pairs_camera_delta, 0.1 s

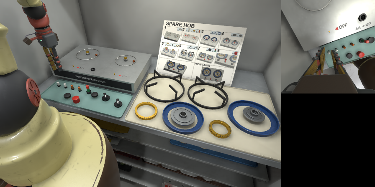R -432 -142 868, 1 75 66, 80 39 -46, 24. Base. Camera 1381, -1 -75 -66

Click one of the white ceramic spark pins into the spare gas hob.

position x=-12 y=+36 z=+2 rotation rx=-0.5 ry=-3.9 rz=-3.1 | base forward=+0 left=+0 turn_left=+0.0
